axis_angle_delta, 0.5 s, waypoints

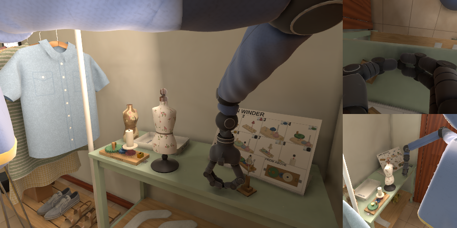R 724 -419 24, 1 0 -100, -29 96 0, 5, tips 0 -16 158, 15 10 159, -15 14 160. Base. Camera 130 -736 469, 69 69 -24, 70 -71 -1

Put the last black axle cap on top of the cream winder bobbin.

position: -4.4 10.3 4.5; rotation: 0.09 -0.63 0.77 2.6; gripper: 0.0; thumb: 0.0 0.3 -0.2; index: 0.0 -0.2 -0.1; middle: 0.0 -0.4 -0.3
base: 0.0 0.0 0.0
